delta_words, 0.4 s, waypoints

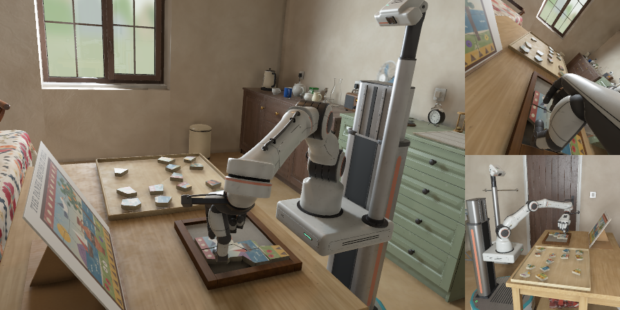R -10 481 791, -2 99 10, -23 -11 97, 29, tips 24 31 155, 24 101 157, 9 62 105, -14 57 93, -30 56 84. Base. Camera 529, 2 30 96, 100 -7 0

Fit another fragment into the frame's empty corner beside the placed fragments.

R left 4 up 1 away 12 ccw 1t500500500i500500500m500500500r500500501l500500500 B500500500
